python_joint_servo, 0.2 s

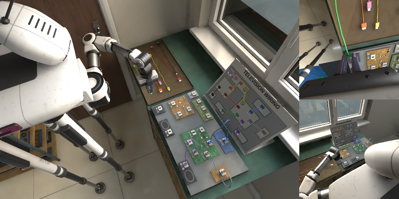R joints -86 96 80 144 -106 -84 32, 519 35 133, 1 -15 -99, 100 1 0, 14. Torso joints 595. Base. Camera 377 -591 1006, 11 54 -83, 93 -36 -11
arm.servo_j([-1.508, 1.675, 1.393, 2.506, -1.852, -1.459, 0.556])
arm.gripper.move(0.014)
torso.move(0.595)
base.move(0.000, 0.000, 0.000)

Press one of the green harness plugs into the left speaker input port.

arm.servo_j([-1.244, 1.814, 1.420, 2.518, -1.825, -1.469, 0.288])
arm.gripper.move(0.000)
